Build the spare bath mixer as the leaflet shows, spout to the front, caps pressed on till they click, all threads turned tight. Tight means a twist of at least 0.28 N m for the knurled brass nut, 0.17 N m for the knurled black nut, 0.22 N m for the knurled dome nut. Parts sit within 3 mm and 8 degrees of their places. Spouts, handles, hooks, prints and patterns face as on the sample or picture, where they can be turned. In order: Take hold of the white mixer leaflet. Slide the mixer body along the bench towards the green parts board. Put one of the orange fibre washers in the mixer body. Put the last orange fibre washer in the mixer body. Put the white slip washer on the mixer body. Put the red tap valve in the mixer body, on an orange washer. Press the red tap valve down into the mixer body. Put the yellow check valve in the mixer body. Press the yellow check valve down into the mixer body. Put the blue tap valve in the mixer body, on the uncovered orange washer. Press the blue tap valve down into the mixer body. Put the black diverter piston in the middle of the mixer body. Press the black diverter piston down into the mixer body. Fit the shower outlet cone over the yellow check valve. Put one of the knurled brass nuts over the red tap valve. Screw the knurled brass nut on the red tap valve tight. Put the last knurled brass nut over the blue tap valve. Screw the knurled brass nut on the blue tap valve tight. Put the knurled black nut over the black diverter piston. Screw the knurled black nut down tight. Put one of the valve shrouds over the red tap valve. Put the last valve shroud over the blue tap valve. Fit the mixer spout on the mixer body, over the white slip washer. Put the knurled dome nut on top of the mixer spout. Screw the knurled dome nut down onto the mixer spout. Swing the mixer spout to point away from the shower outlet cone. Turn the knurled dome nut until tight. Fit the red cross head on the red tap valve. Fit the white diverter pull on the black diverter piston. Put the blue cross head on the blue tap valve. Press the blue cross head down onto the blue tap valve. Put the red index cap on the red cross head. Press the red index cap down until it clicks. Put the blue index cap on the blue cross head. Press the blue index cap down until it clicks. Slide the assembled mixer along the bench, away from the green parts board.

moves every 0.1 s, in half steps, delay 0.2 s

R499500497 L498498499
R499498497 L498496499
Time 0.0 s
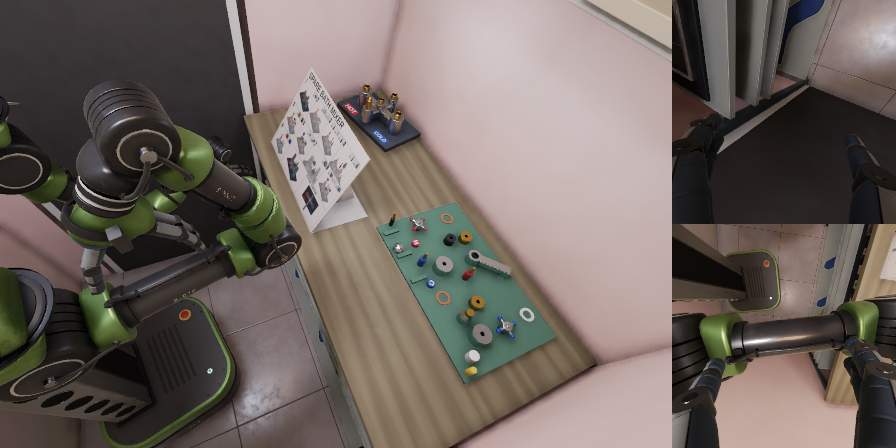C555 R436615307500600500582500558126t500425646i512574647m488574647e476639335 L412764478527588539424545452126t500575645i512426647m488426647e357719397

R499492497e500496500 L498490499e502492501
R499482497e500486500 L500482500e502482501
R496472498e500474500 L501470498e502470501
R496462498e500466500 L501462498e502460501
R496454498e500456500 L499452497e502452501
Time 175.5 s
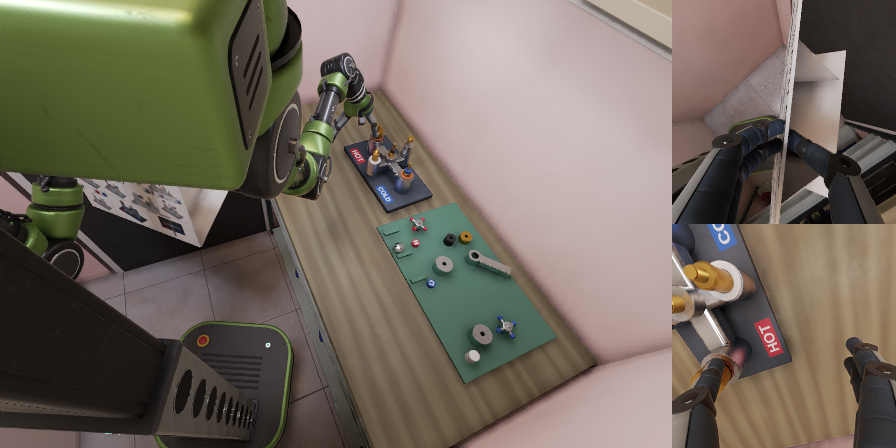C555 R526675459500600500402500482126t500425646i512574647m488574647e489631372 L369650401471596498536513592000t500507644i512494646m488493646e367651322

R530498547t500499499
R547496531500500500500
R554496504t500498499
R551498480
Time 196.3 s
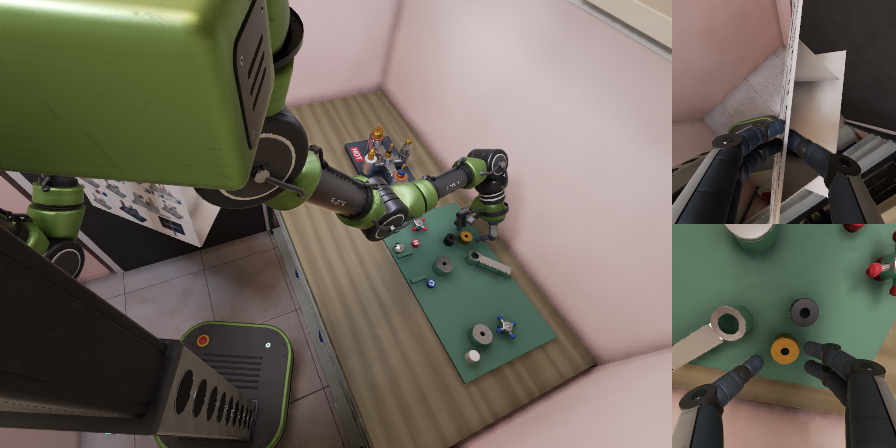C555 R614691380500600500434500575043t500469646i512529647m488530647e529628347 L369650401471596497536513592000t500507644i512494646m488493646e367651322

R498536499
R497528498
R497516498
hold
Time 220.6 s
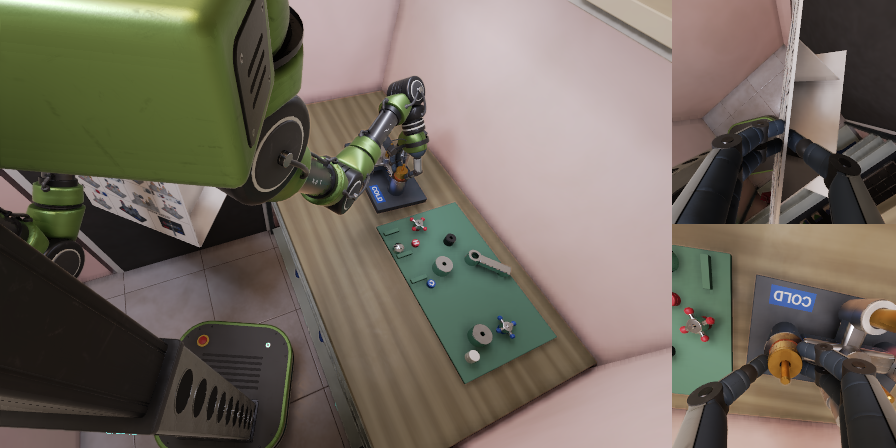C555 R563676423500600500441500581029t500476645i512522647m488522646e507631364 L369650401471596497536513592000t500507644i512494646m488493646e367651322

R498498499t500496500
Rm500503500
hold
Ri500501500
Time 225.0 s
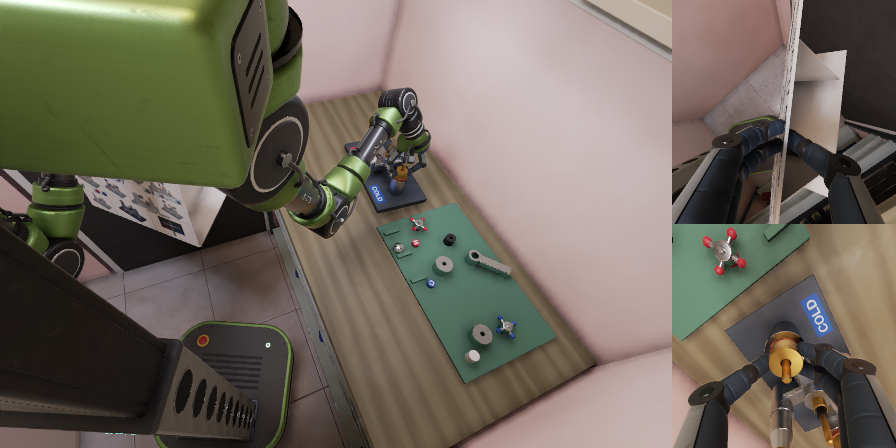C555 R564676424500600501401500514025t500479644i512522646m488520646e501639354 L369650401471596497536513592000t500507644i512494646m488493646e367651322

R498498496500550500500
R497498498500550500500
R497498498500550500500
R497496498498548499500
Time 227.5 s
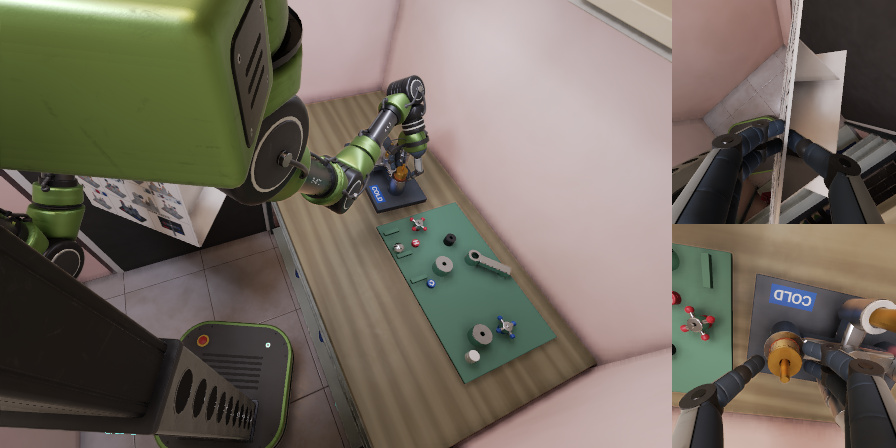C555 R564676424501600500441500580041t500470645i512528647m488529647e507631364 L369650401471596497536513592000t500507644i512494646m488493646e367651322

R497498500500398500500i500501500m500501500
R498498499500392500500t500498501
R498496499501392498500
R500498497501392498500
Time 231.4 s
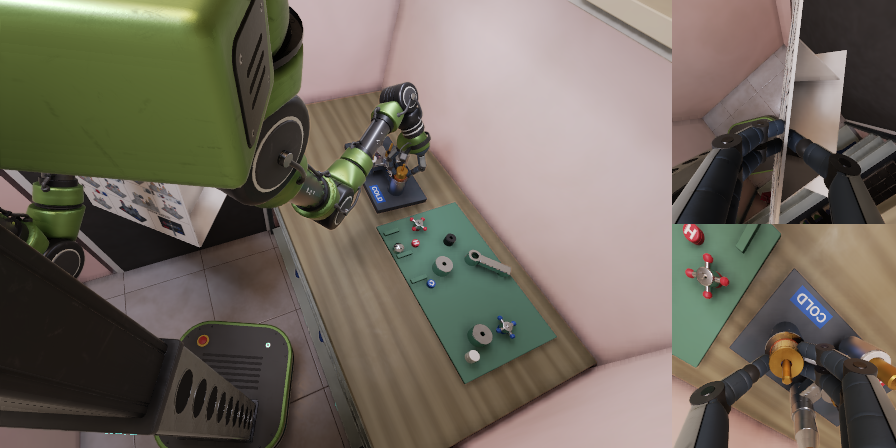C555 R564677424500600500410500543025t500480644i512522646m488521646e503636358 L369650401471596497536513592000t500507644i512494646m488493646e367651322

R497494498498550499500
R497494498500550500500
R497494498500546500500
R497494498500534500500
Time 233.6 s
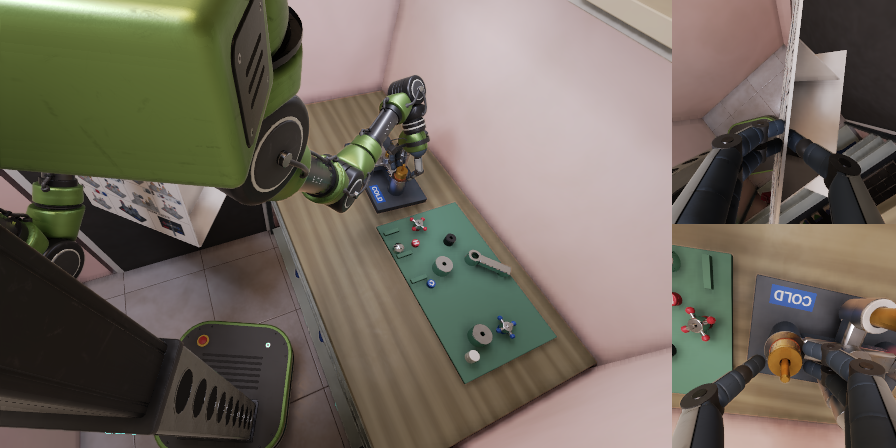C555 R564676424500600500440500580041t500471645i512528646m488528646e508631365 L369650401471596497536513592000t500507644i512494646m488493646e367651322

R497498498501380498500
R500498497501380498500
R500498497501378498500
R500498497500378500500
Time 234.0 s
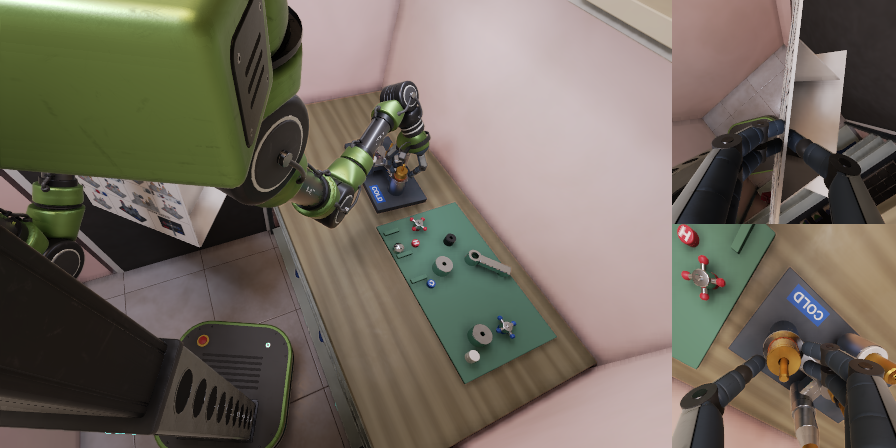C555 R564676424500600501406499534040t500471645i512527646m488528646e503637357 L369650401471596497536513592000t500507644i512494646m488493646e367651322

R500498497501400498500t500504500i500496500m500495500
R498496499501438498500
R501496498501472498500t500504500i500496500
R498498499t500504500i500496500m500496500
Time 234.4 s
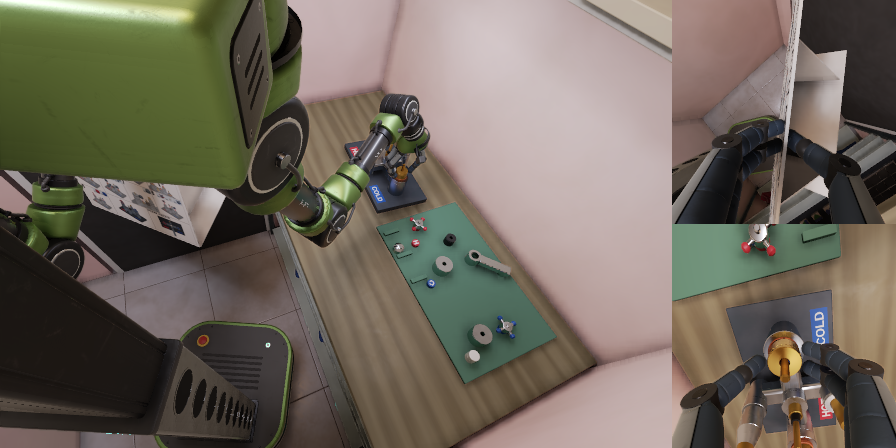C555 R563676424500600500405500467038t500472645i512527646m488527646e500642349 L369650401471596497536513592000t500507644i512494646m488493646e367651322

Rt500504500i500501500m500496500
Rt500504500m500501500
Rt500504499i500495499m500496499
Rt500515494i500485496m500487496
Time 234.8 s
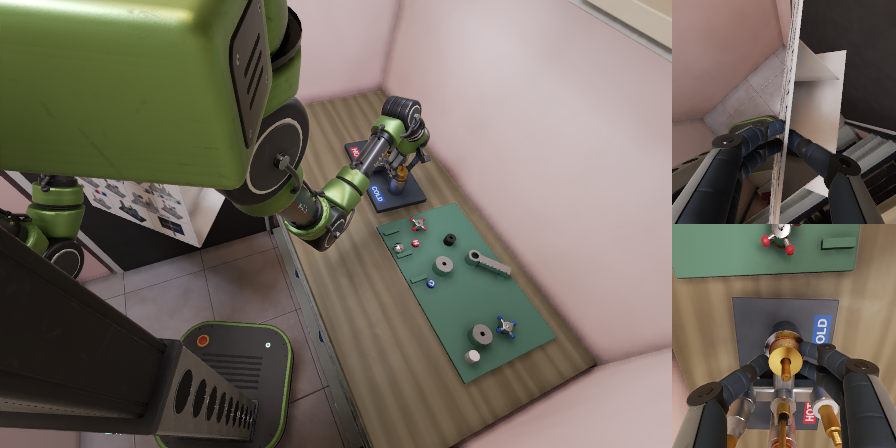C555 R564676424500600500410500456030t500476645i512525647m488522647e500642348 L369650401471596497536513592000t500507644i512494646m488493646e367651322

Rt500521491i500481494m500481494
hold
Rt500520492i500482494
hold
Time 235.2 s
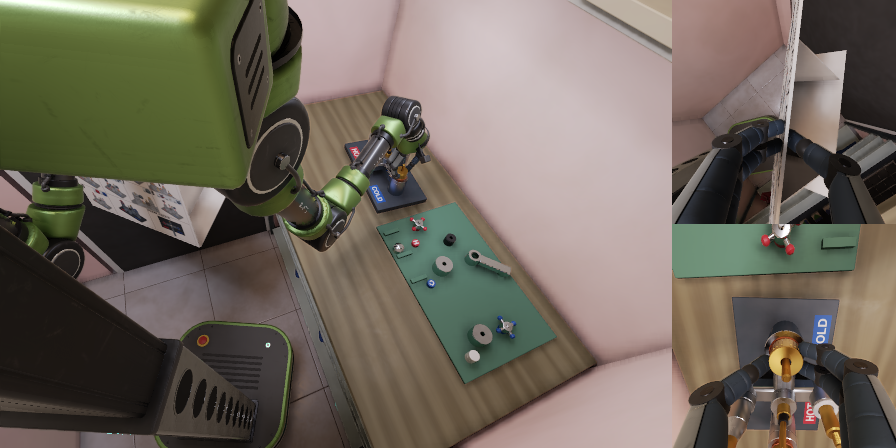C555 R564676424500600500410500456026t500479644i512523646m488521646e500642348 L369650401471596497536513592000t500507644i512494646m488493646e367651322

Rm500483494
hold
hold
R501498496500516500500
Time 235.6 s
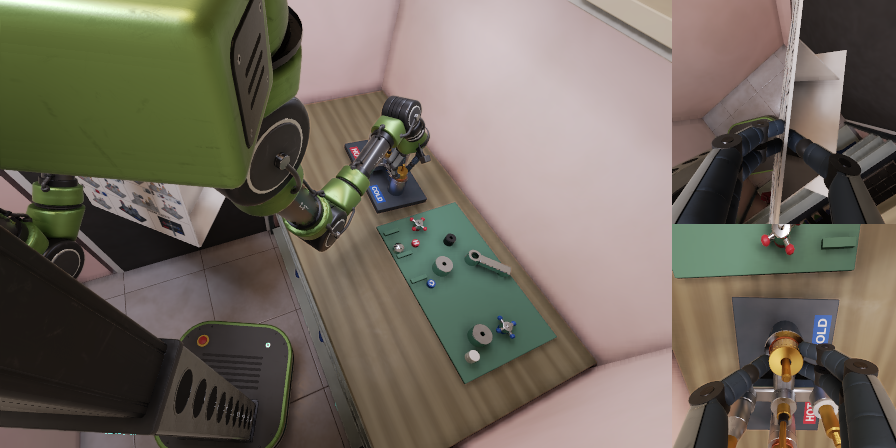C555 R564676424500600500410500456026t500479644i512523646m488521646e500642348 L369650401471596497536513592000t500507644i512494646m488493646e367651322

R501498496500532500500
R502498494500544500500
R499498494500548500500t500521491i500481494m500481493
R499498494500550500500t500523490i500480493m500480492
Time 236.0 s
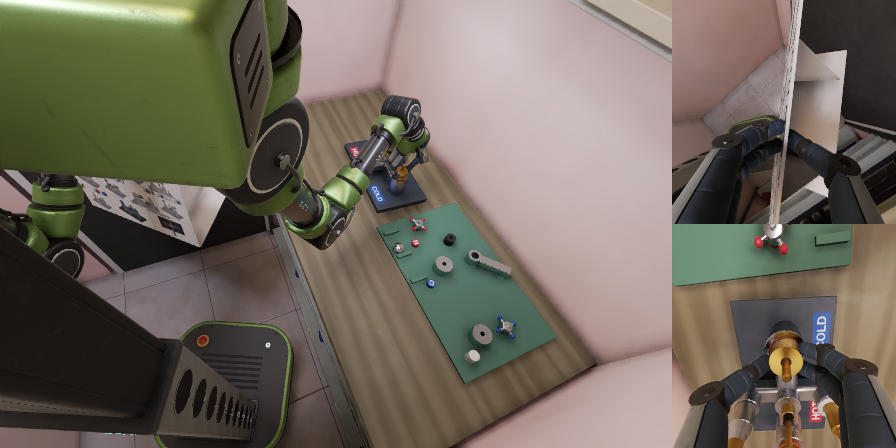C555 R564676424500600500406500465026t500479644i512523646m488521646e500642348 L369650401471596497536513592000t500507644i512494646m488493646e367651322

R499498494500550500500t500525488i500478492m500478491
R499498494500548500500t500528486i500476491m500476490
R499498494498548499500
R498498496498548499500
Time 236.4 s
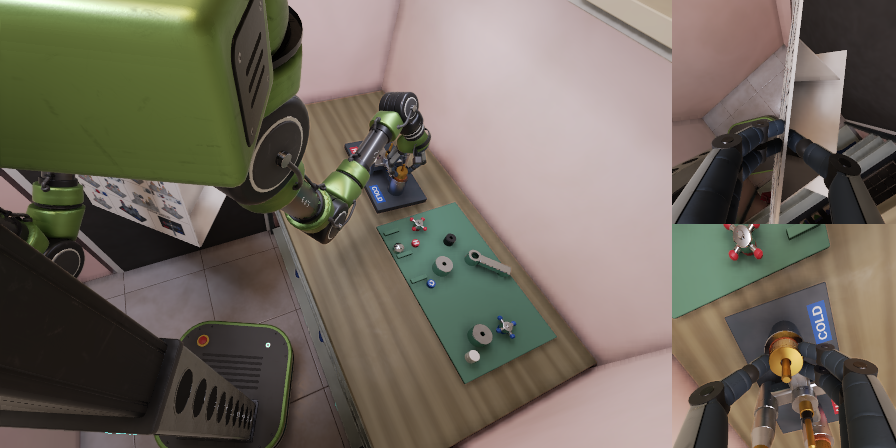C555 R564676424499600501400499493025t500479644i512523646m488521646e500641351 L369650401471596497536513592000t500507644i512494646m488493646e367651322

R498498496498550499500
R498498496501550498500
R499498494501550498500
R497498493498550499500
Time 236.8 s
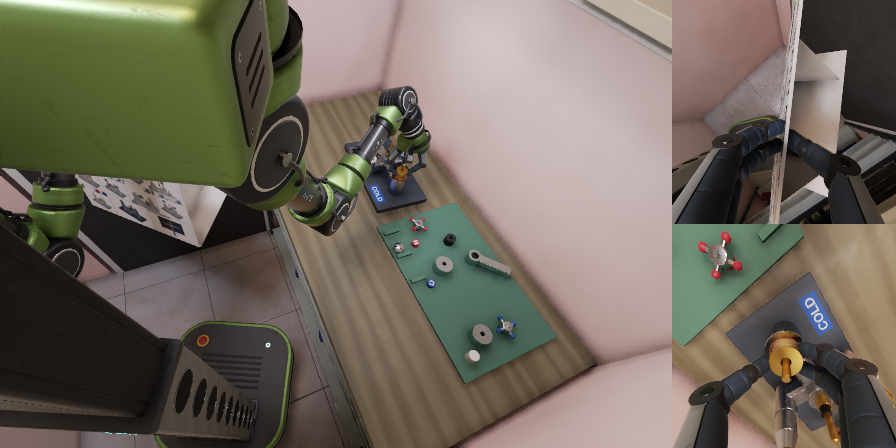C555 R564676424500600500402500520025t500479644i512523646m488521646e502639355 L369650401471596497536513592000t500507644i512494646m488493646e367651322

R496498495498548499500
R496498495498540499500
R496496495500530500500t500527487i500475490m500478491
R496496495500522500500
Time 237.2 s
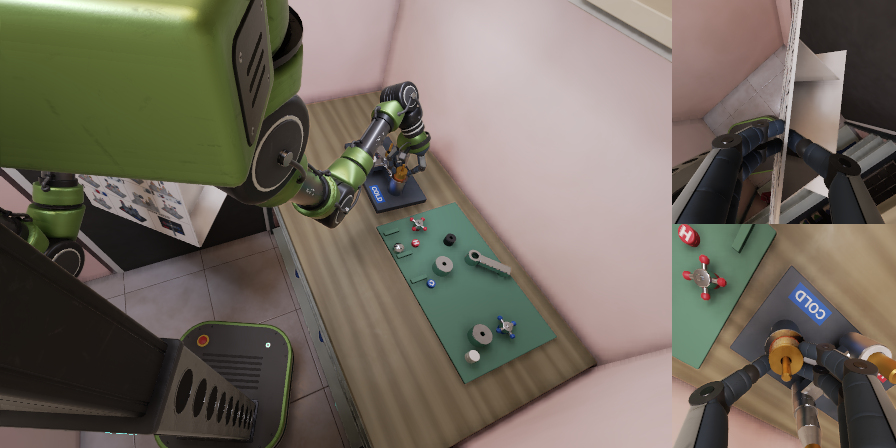C555 R564676424500600500411500546024t500480644i512523646m488519645e503636358 L369650401471596497536513592000t500507644i512494646m488493646e367651322

R498498496500498500500
hold
hold
hold
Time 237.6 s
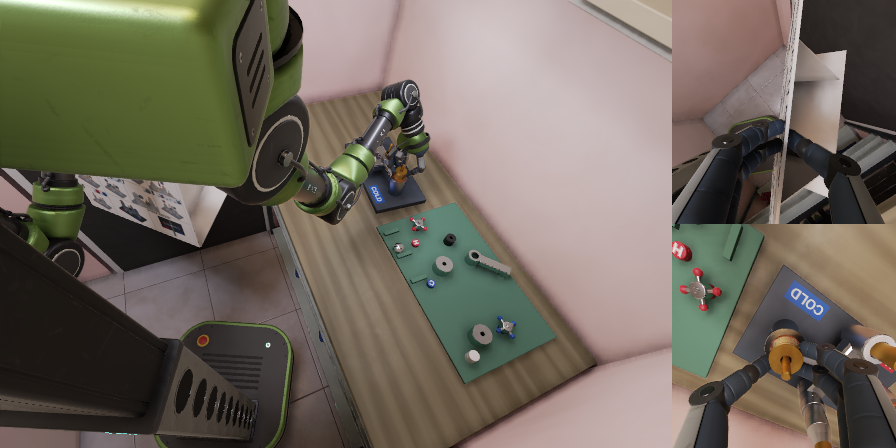C555 R564677424500600500415500552024t500480644i512523646m488518645e504635360 L369650401471596497536513592000t500507644i512494646m488493646e367651322

Ri500474490m500480492
R500496497500502500500
R500496497500516500500
R500496497500530500500
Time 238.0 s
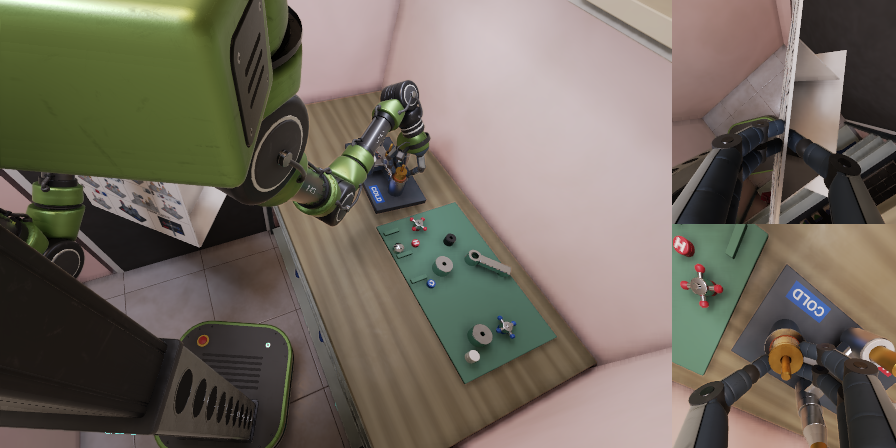C555 R564677424500600500413500550024t500480644i512523646m488518645e504636359 L369650401471596497536513592000t500507644i512494646m488493646e367651322

R500496497500544500500
R500496497498546499500
R498496496498536499500
hold
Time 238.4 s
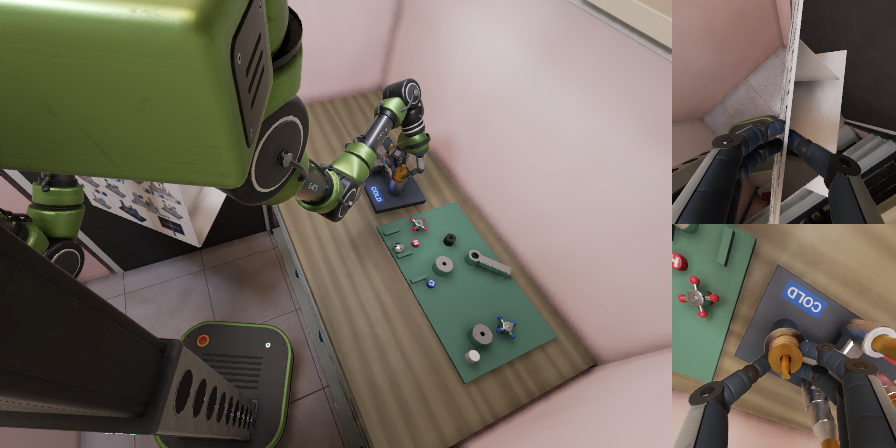C555 R564676424500600500422500563023t500480644i512524646m488517645e505634361 L369650401471596497536513592000t500507644i512494646m488493646e367651322

Ri500471488m500489495
hold
R495496496
hold
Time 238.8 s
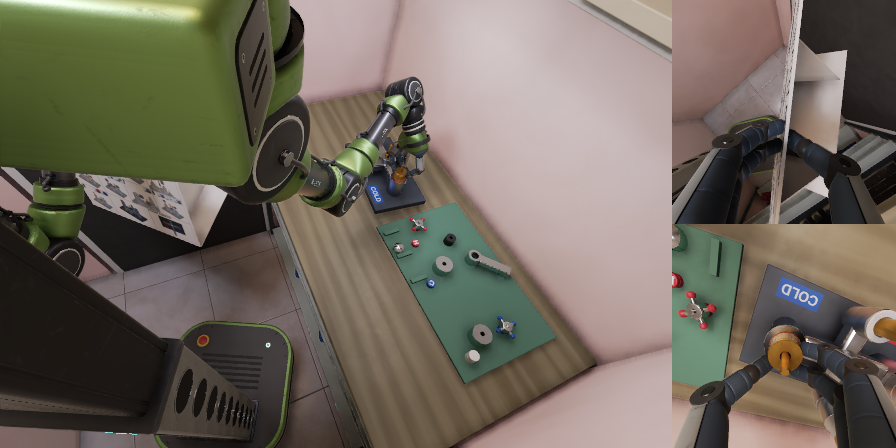C555 R564677424500600500430500572020t500481644i512524646m488512644e506632363 L369650401471596497536513592000t500507644i512494646m488493646e367651322

R497496498t500514495i500485495m500495498
R498496499t500501500i500499500m500500501
Rt500499500i500501500m500501500
R501498498t500497500i500502500m500502500
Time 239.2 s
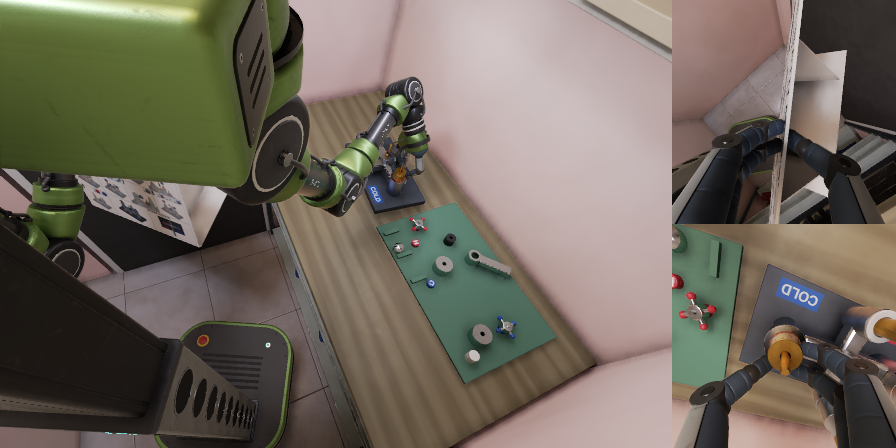C555 R564677424500600500431500572021t500481644i512525647m488512644e506632363 L369650401471596497536513592000t500507644i512494646m488493646e367651322

Rt500497500i500503500m500504500
R500498497t500495500i500504500m500511501
Rt500495501m500512502
Rt500496501i500500499
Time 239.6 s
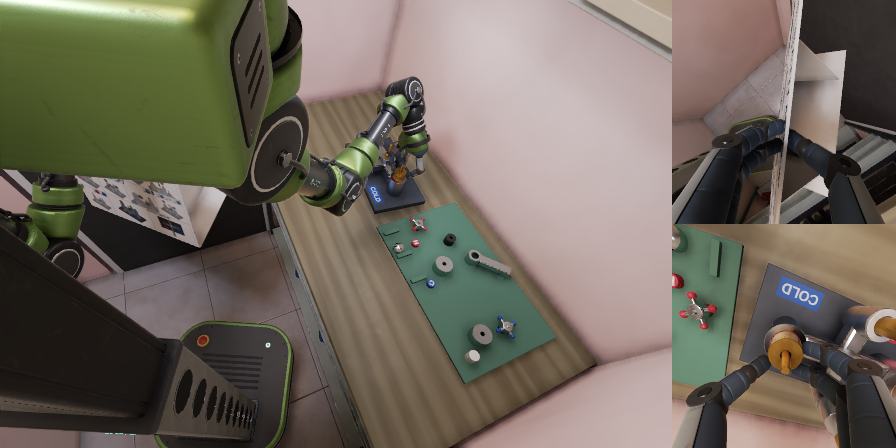C555 R564677424500600499431501572028t500477644i512528647m488516645e507632363 L369650401471596497536513592000t500507644i512494646m488493646e367651322

Rt500497501i500498500m500505501
hold
R495498496500486500500i500499500m500502500
R489498492500462500500
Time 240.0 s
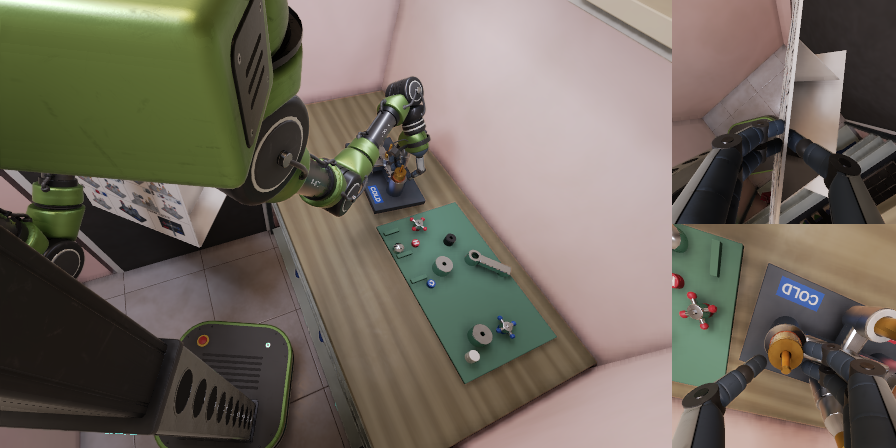C555 R564676424500600499431501572038t500472645i512529647m488526646e507632363 L369650401471596497536513592000t500507644i512494646m488493646e367651322

R487498488502438501500
R488498489502424501500
R493496493501432498500t500505500i500495500m500496500
R498496496501458498500
